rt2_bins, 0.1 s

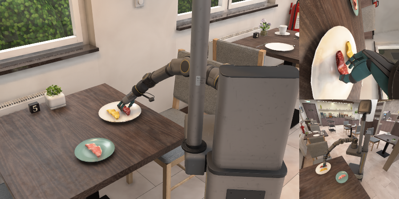R 457 503 31, 42 32 -85, -62 79 0, 32, tips 13 14 105, 18 61 106, 3 57 105. Camera -937 220 806, 88 9 -46, 9 -100 -2

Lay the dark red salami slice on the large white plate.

0 128 128 128 128 128 128 142 128 126 128 128 128 128 128 129 128
